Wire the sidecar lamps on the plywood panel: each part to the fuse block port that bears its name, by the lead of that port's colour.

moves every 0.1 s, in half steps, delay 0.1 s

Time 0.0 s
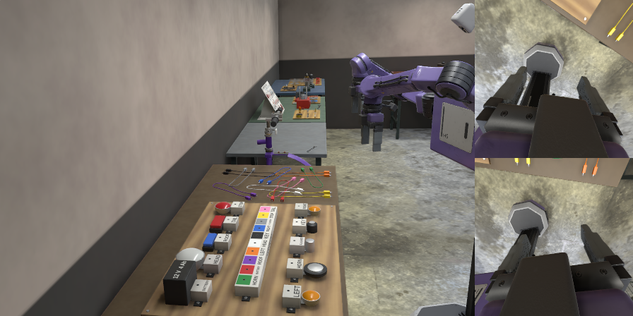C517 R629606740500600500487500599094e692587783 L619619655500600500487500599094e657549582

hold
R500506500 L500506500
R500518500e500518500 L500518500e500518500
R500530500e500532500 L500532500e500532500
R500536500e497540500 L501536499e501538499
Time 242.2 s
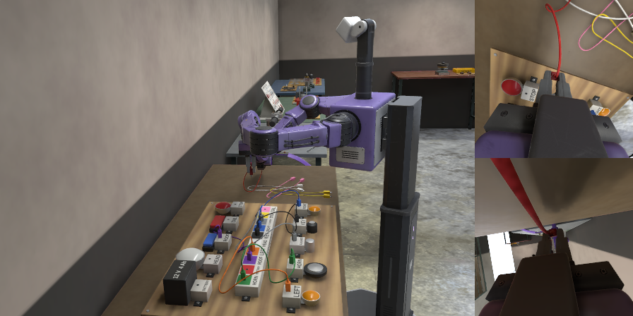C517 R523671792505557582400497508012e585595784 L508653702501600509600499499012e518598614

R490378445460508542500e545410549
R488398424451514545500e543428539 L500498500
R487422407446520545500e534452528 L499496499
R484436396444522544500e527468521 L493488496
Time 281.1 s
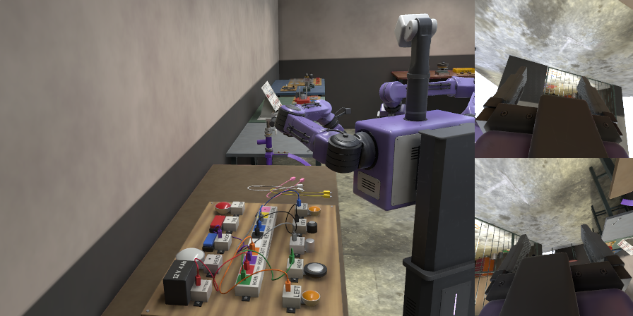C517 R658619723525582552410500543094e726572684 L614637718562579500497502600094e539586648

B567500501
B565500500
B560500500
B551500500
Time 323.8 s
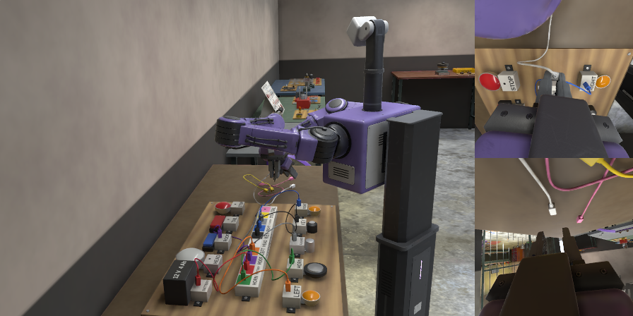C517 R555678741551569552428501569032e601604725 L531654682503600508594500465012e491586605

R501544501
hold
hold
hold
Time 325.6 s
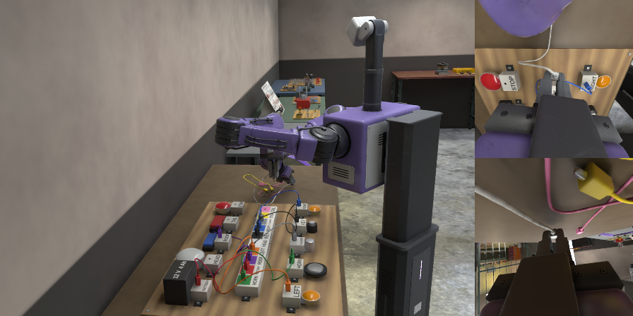C517 R555678742546570554424500565012e603602728 L530653682503600509594500466012e491586603

R491386483460496526500e568428562 L465468506508498494500
R490402472445504531500e574452559 L454462509509502490500
R487422461435508533500 L447454511510510483500
R482434454431508534500 L447456511512518478500
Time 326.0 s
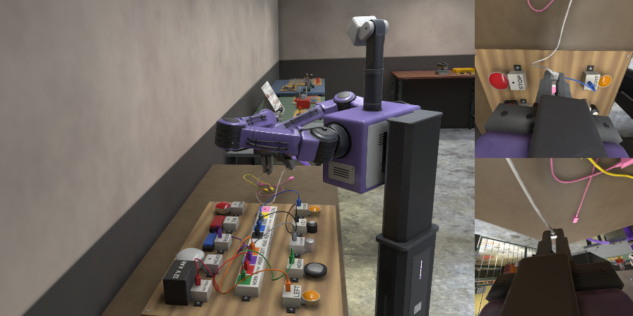C517 R554660737531590531423505564012e616591738 L523646684509599514594496465012e490587597

R479442446431504534500 L445452513516524477500
R476444437430500536500e558522534 L441448514519528476500
R474444425431496537500e550538529 L438446514523530478500
R469444415431494537500 L437444516526532480500
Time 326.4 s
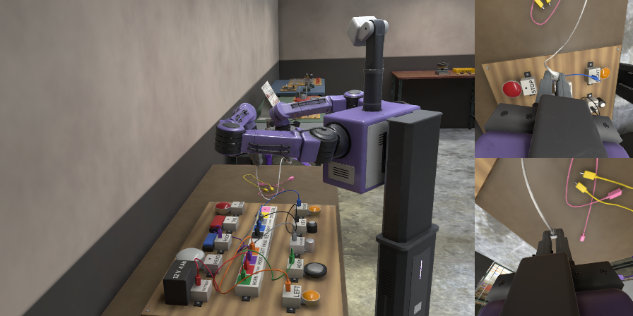C517 R550649727510599490422514560012e627594745 L512637686527594522585487449012e491589591

R467440405434490537500 L438446514530532484500
R464436397435486538500 L440448513529530489500
R461428386440482540500e504548501 L441452511527526494500
R460422377447478541500e491548495 L443452513523520499500
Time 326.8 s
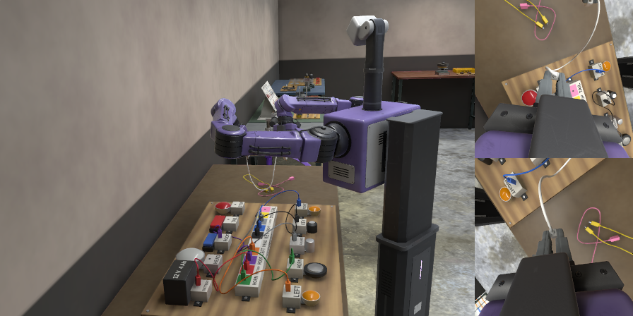C517 R543638709490588453414516548012e631600747 L501628689539586532573491432012e491590589

R460416372461474537500e470532486 L448458512519512503500
R460414372475472534500e451514477 L454464509512504505500
R465426387488474525500 L466476504506498505500
R473442411495480517500 L479484502
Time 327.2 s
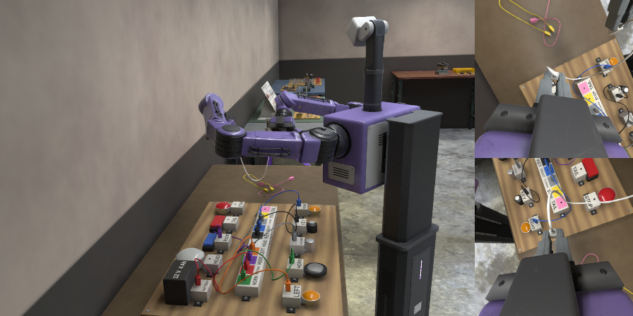C517 R536623687483575436405504531012e624604743 L493621691539584537570499429012e491590590

R486466450499488510500 L490492502
hold
hold
R501500501
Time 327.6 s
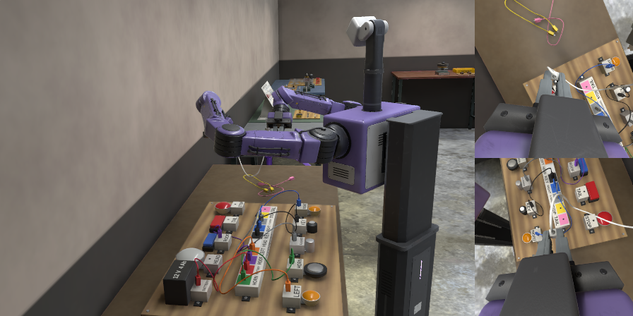C517 R534619681483574435403500525012e620602741 L491620691539584537570499429012e491589590

hold
hold
hold
B500500501
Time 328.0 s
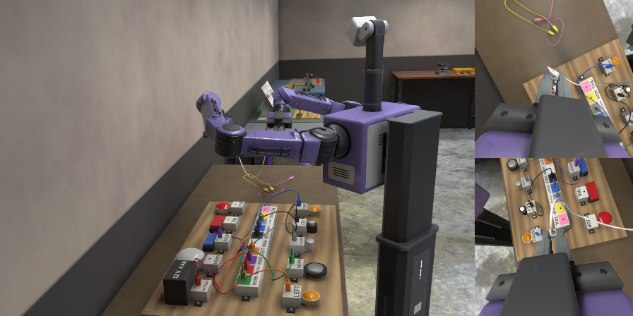C517 R534619680483574435403500526012e620602741 L491620691539584537571499429012e491589590

B500500506
B500500516
B500500528
R498500496 L498500496 B500500540
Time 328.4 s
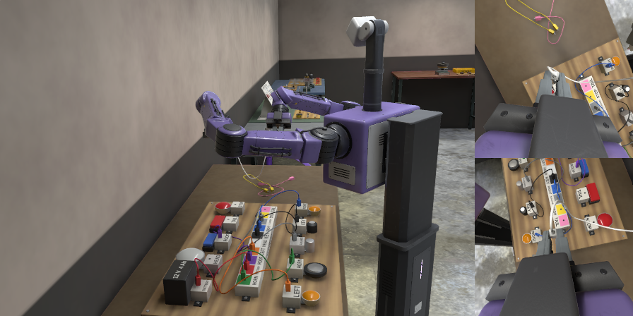C517 R532619678485574434402500522012e616602741 L489620686537584539573499432012e492589586

B500500550
L498500496501498501500 B500500559
B500500567
R499498499 L500498497 B500500574
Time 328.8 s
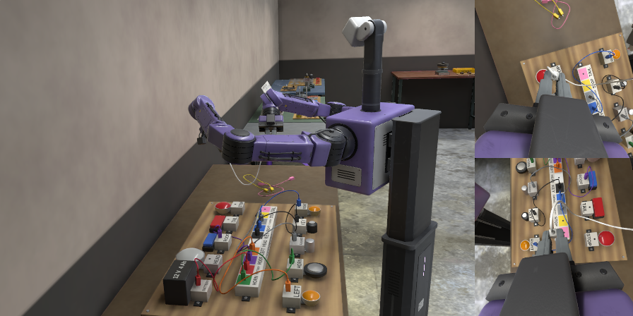C517 R525619663496574433400500506012e598602739 L481620664530584545583500445012e500589565

R500498497 B500500579
B500500583
B500500585
L501500499 B500500586
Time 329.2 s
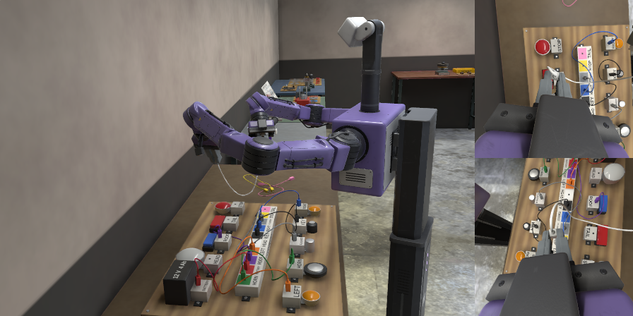C517 R519619639511574434401500483012e573602731 L476620631519584550594500465012e517589539

B500500585
B500500583
B500500579
B500500574
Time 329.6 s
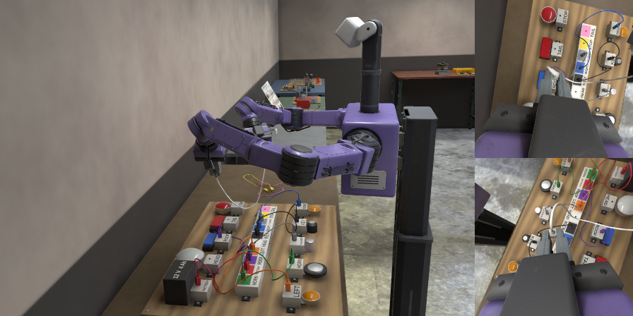C517 R519619615526574438408500461012e550602716 L479620597506584553599500488012e540589517

B500500567
B500500558
R500500503 L500498503 B500500548
B500500538
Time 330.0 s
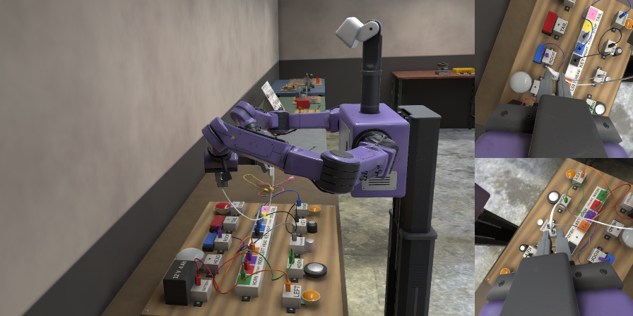C517 R522619598536574443416500446012e535602703 L486620574497584554600500505012e560589505

L499500504 B500500528
L499500504 B500500517
R499500504 L499500504500502500500
hold
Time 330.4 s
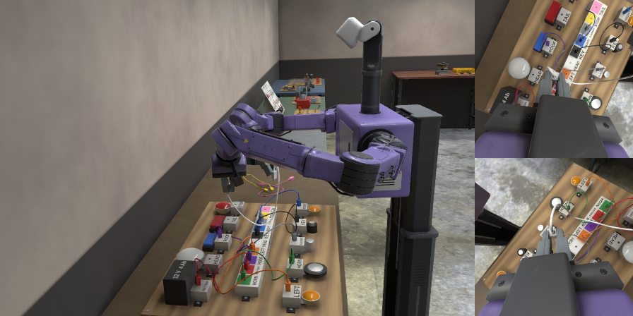C517 R524619593540574446419500441012e531602698 L489620566494584554599500510012e567589502

hold
L500500503
hold
hold
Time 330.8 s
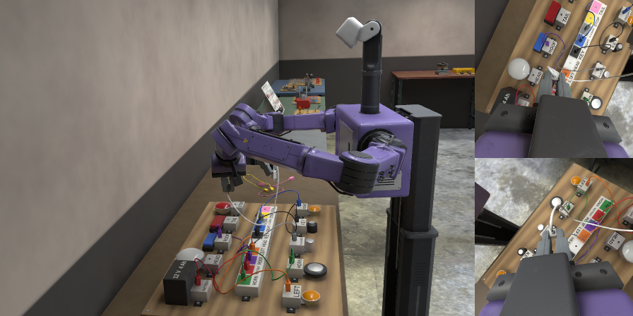C517 R524619594540574445419500441012e531602699 L489620567495584554600500510012e566589503

hold
hold
R496508499 L496508499
R489524498 L489524498
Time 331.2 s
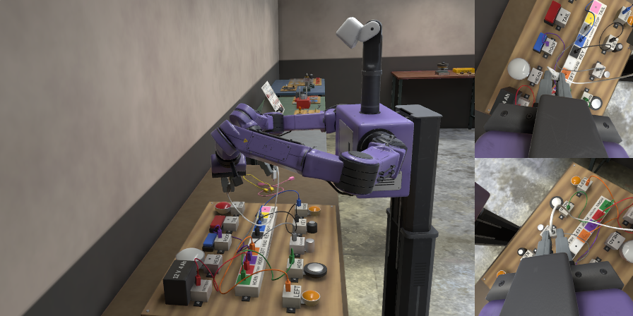C517 R523619594539574445419500441012e531602699 L489620567495584554600500510012e566589503

R471556493 L471556493
R453590487500502500500e502546480 L456588489
R440620483e503560467 L440618486500502500500
R434634481500504500500e507566463 L434634486
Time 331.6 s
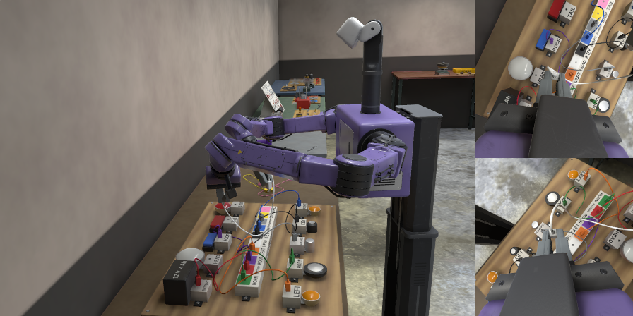C517 R517633592540574445419500442012e531609695 L482634565496584554600500509012e562593505

R441636482e508558461 L439634487
R451626485501504501500e511556461 L450624490
R470596492 L470596492
R484566497 L484566494499500501500
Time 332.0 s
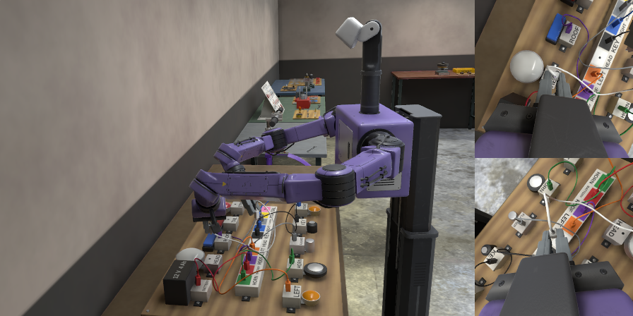C517 R507656589539574445418501443012e533619688 L472656563496584554600499508012e555601510

R496532499 L494532497
hold
hold
L501500501
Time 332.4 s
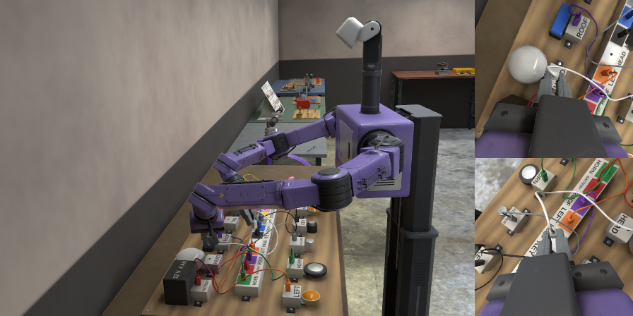C517 R507660589538574445418500443012e534621688 L472660563496584553600500508012e554602511

hold
R500502500 L500502500
R500514500 L500514500
R499530499 L500530500
R499542499 L500544500
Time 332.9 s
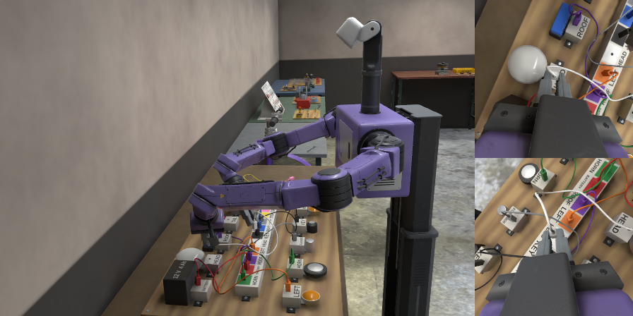C517 R507662589538574445418500443012e534622688 L472662563496584554600500508012e554603511

R499546499 L497548500
R500542500 L500540500
R500534500 L500532500
R500528500 L503526500
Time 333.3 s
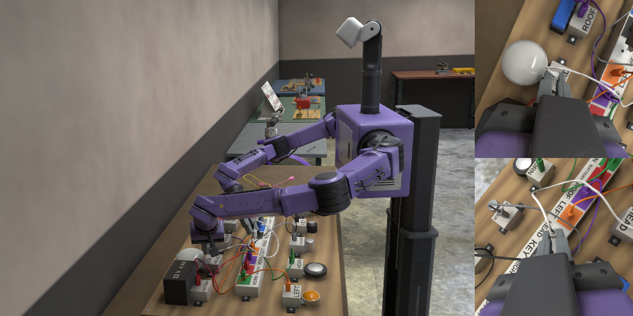C517 R506669589538574445418500443012e535624686 L471670563496584554600500508012e553605512

R503524500e507516495 L500524500e499516504
R501516501 L500518500
hold
L500510500
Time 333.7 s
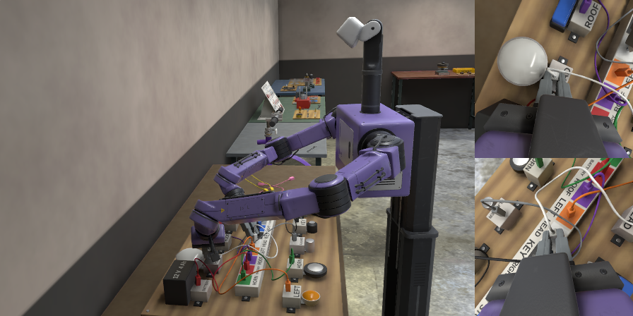C517 R507671589538574444418499443012e536626686 L471672563495584554600501508012e553607513

R500510500
hold
L500512500
L500520500
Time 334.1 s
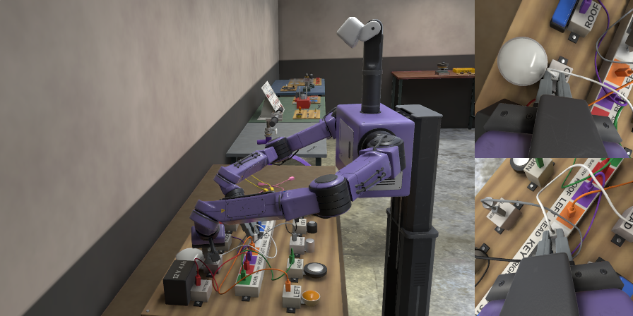C517 R507671589538574444418500443012e536626686 L471672563495584554600500508012e553607513

L500532500
L500542500
L500552500
L500548503
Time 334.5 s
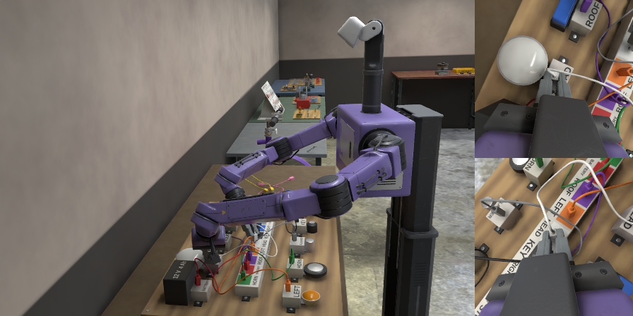C517 R507671589537574444417499444012e536626686 L471673563494583556600501509012e553608513

hold
hold
hold
hold
L501544501
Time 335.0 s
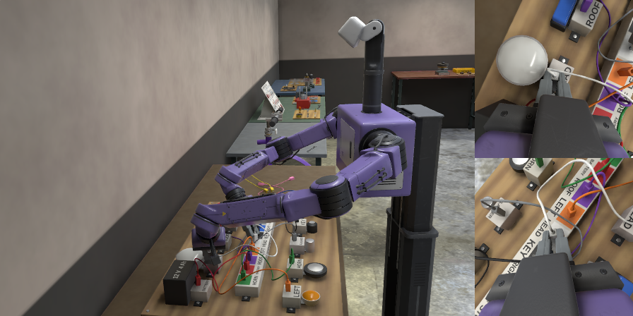C517 R507671589537574444417499444012e536626686 L471673563494583556600501509012e553608513

L500546503
hold
L500548503
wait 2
L500548503490500496500
L500548503486500495500
L502546504483500495500
L502546504483500495500
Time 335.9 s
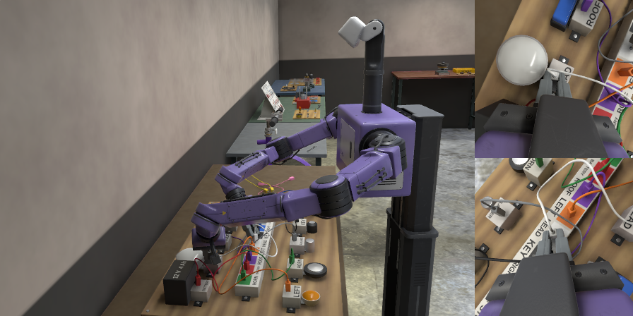C517 R507671589537574444417498444012e536626686 L471674563494584553600502509012e552607513

hold
L500544503491502495500
hold
hold
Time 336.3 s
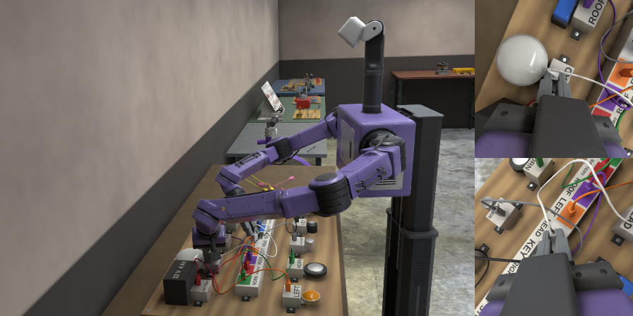C517 R507671589537574444417499444012e536626686 L471674563494587550600502509012e552607514

hold
R499520499 L500536503
R499532499 L500530503
R499542499 L500522503
R500550500 L500516503
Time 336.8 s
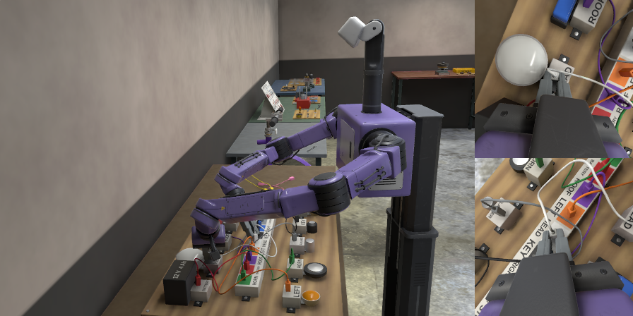C517 R507672589538573443417499444012e536627686 L471674563495587549600501509012e551606514

R500548500 L500514503
hold
R501540499
hold
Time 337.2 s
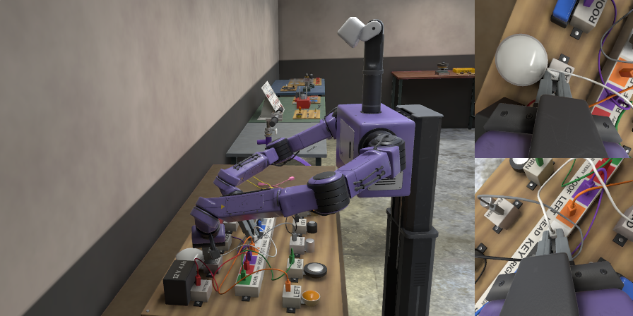C517 R507673589539572443418499443012e536627686 L471674563495588547600501509012e551606514

hold
R501528499 L500510503
R501518499 L500506503
R500508497 L500502503
R501500496 L500500503
R501498496
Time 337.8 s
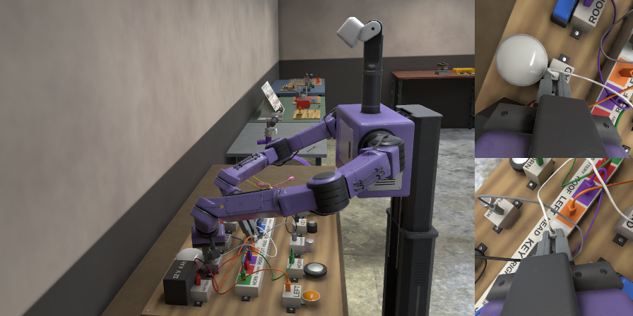C517 R507673589539573443418499443012e536627686 L471674563496588547600500509012e552605514

hold
hold
R501500499
R501502499500500500520 L500502503500500500520
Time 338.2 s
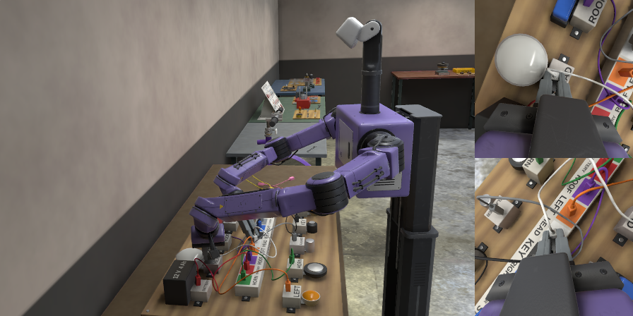C517 R507673589538574445418500443012e536626686 L471674563496588547600500508012e551605514

hold
hold
hold
R497500500
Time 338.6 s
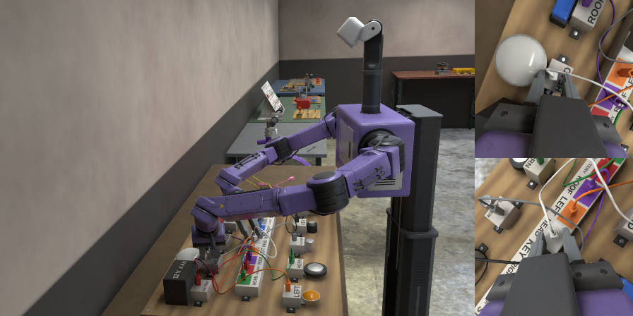C517 R507673588538574445418500443032e536626686 L472674563496588547600500508031e551605514

R496484502497500503500e500502508 L499500499
R492462506495498506500e497494516 L499498499503500500500
R486418512489494515500e492478533 L499494499
R483382519488492522500e488460543 L499488499501500501500
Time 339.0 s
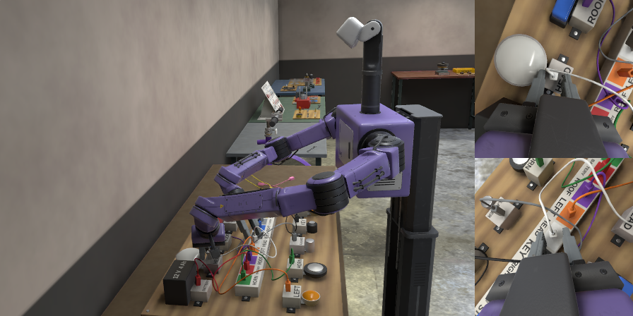C517 R506669589537574444418497442032e535625689 L472673563496588548600500508032e552605514

R479368538497502519500e484442553 L500478497502500504500
R478384553510516509500e486432554 L501468496502500507500
R479420565527532494500e488428546 L501458496503502508500
R483456566536542484500e493434537 L498450496505502510500
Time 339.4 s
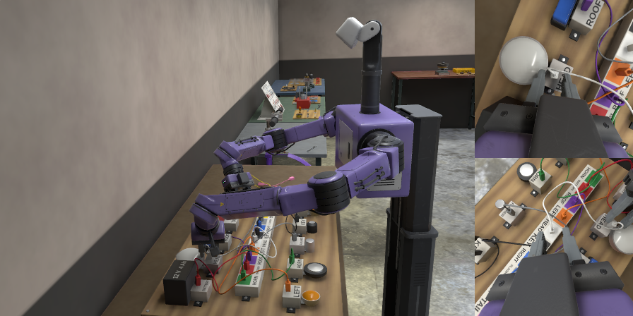C517 R502647596527578443417489446032e533613698 L471669563494587549600502508032e553604512

R486484563541550478500e496442526 L497438492505502513500
R490498559541552475500 L498432490505500513500
R493502556540554477500 L501422490505500513500
R493502556540556477500 L505418491505498510500e527482479
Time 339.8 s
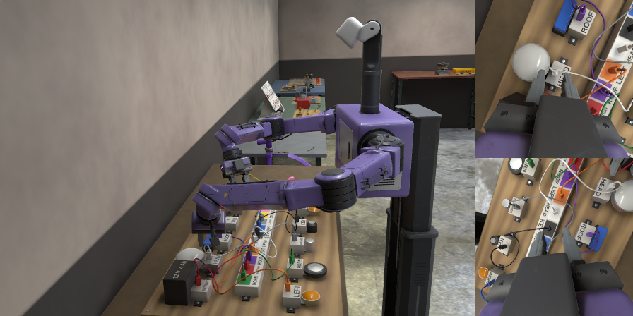C517 R500644608522588457404514478032e532603703 L471656561487585551599510508032e558600508

R493504556539558478500 L515420492501490501500e525478482
R491504554536560478500 L525428493497482492500e523478483
R493506553534562480500 L532438494494476483500
R494506551533564479500 L538450497490472478500
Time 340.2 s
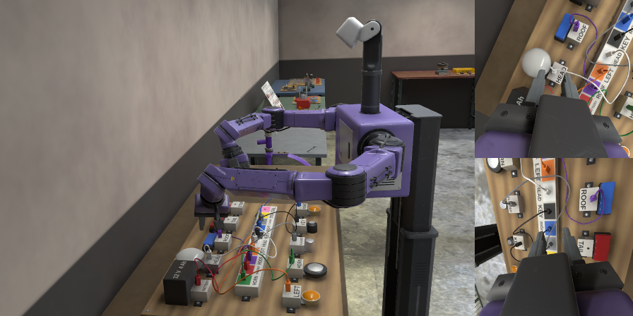C517 R499644617521593469404526513032e533595705 L474644560484585550598509515032e562596504

R494506551533564479500e505468507 L542460498487470475500
R492506550530566479500e505472507 L547464499486470477500
R492508550529566480500e505474507 L550466499485470478500
R494510548529566480500e508474510 L550468499486470479500
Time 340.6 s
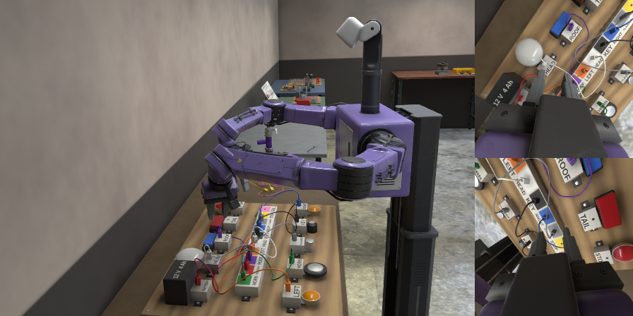C517 R497646626523595478422531555032e534589707 L482636559488590541595498533032e565591503

R495510547527566479500e508478510 L548468501486470482500
R495512547524566479500 L544470499487472485500
R495512547523568478500 L541472499487474488500
R495512544522568476500 L538474500485474489500
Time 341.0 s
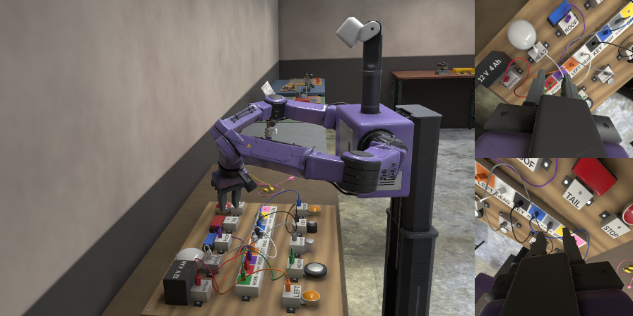C517 R496648634527595483456528585032e535585708 L490631559491595531586492550032e568587502

R496512543520570475500e506488511 L535478500487476494500
R496512540519570474540e505496513 L533478500488478495540
R498514541516570474540e505504521 L533478500490482496540
R498514538513568471540 L533476500491486498540
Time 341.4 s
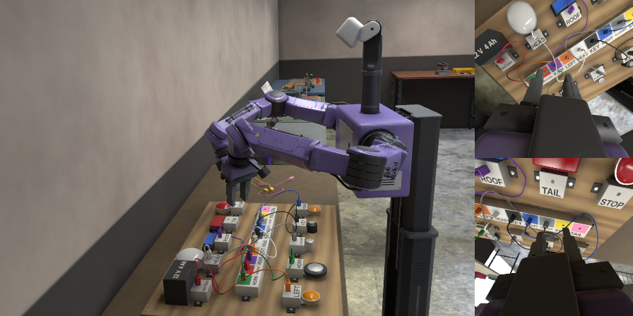C517 R496650642535592481501520598053e536584711 L497627559491597522578493563068e571585501

R498516541511568470526 L531476501493490502522
R496518543508568467500 L530478503494494503500
R492520550504566466500 L526480502496498504500
R491524554500564467500e513522542 L523484502496502504500
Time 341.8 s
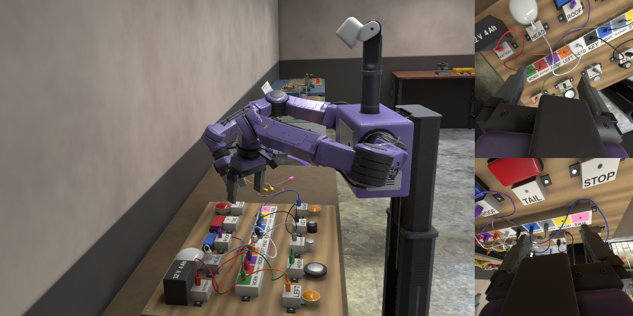C517 R495653649542586471544509589094e537585715 L502623559488598517574497568094e574584499

R490524556499550475500e513528542 L514488502
R494524548501536482500e513520533 L509494502
R496514531500518492500
hold
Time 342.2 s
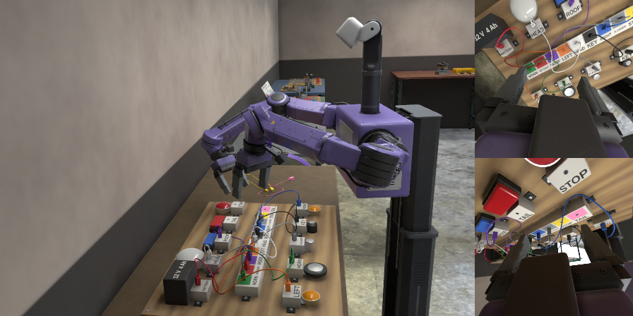C517 R494657659544579457569500572094e540588722 L505621560487598516574499567094e576584499

L503500497
L501500499
hold
B500500499
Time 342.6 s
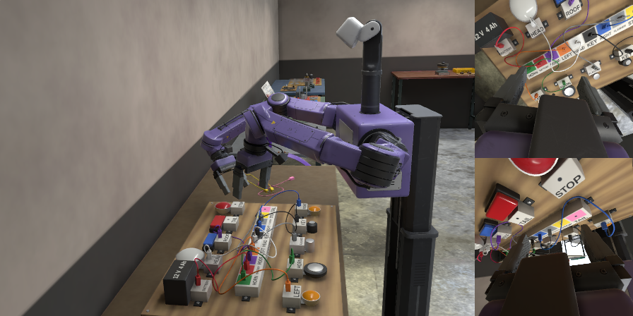C517 R494657660543579457571500571094e540588722 L505621559487598516574499567094e576584499

B500500489
B500500472
R500500503 B500500454
L499498507 B500500448
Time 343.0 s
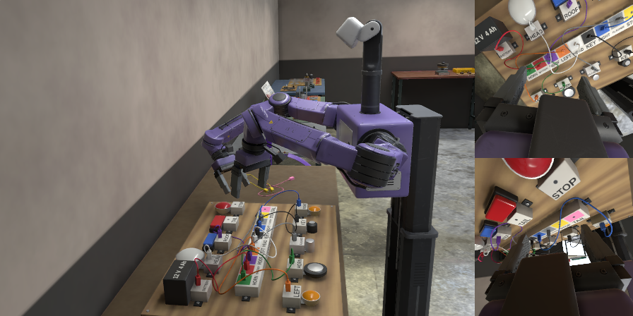C517 R495657665541579455574500568094e546588727 L502621564488598517577499563094e568584502

L499498507 B500500455
R501500501 B500500474
B505500492
R500498492 L501502490501500501500 B519500501
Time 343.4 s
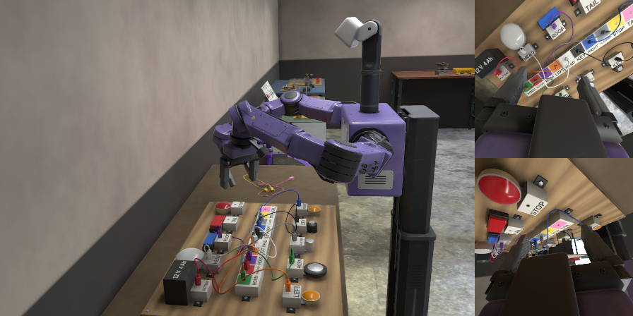C517 R500658680536579450581500559094e555588734 L496620579490598517584499555094e556584507

R497500494 L498502493 B534500502
R490506502500500497500 B543500501
B541500500
B528500500
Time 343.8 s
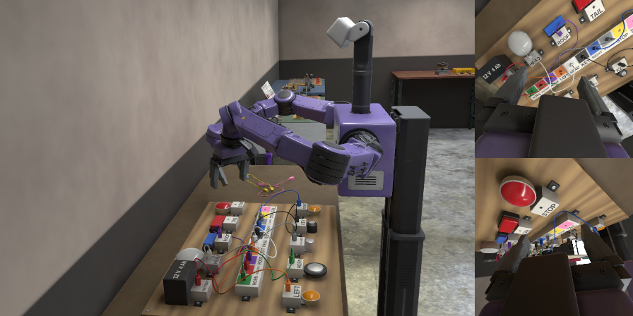C517 R487657680537579451580500560094e540588735 L483621579489598518584499555094e542584509

B511500497
B500500488
R520490496 B498500474
R511494502 B499500458
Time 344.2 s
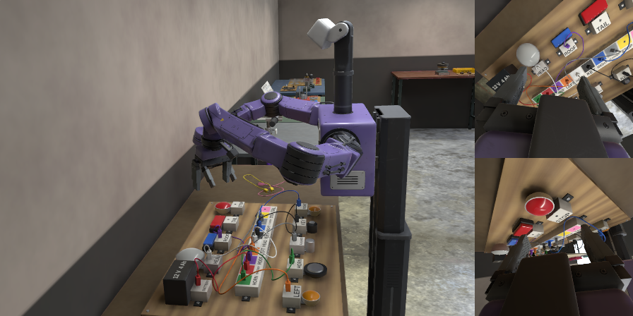C517 R483657683536579450581499558094e541588738 L477621582490598518585499553094e536584511

L492502509 B500500445
R488510508 B500500434
B501500426
R507496501 B500500422
